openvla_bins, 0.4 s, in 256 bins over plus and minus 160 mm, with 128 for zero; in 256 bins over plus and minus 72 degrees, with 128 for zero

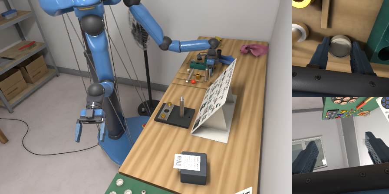R -230 172 922, -2 89 -45, 99 -4 -11, 94. L 466 -179 1627, 9 78 62, 41 -60 69, 42. Base. Camera 1717, -10 -78 -61

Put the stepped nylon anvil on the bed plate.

128 128 128 128 128 128 255 127 121 122 127 129 127 89 128 128 128
